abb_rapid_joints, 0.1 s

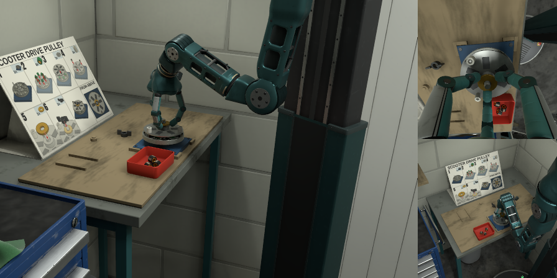R joints 69 1 115 -17 -79 -155, 178 -342 90, 0 0 -100, 10 99 0, 32, tips 0 -23 151, 21 12 151, -21 12 152. Torso joints 845. Base. Camera 1057 730 594, -66 -66 -37, -72 69 6
MoveAbsJ [68.7,1.0,114.7,-17.4,-79.4,-155.4], vmax, fine, tool0;
g_MoveTo 31.7;
Set_thumb [0.0,-23.3,151.4];
Set_index [21.4,12.4,151.4];
Set_middle [-21.2,12.2,151.5];
Set_torso [845.1];
Set_base [0.0,0.0,0.0];

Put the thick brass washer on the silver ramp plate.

MoveAbsJ [68.8,0.6,113.8,-17.4,-78.0,-154.9], vmax, fine, tool0;
g_MoveTo 16.7;
Set_thumb [0.0,-17.9,149.3];
Set_index [12.3,9.3,147.5];
Set_middle [-12.1,7.2,148.4];
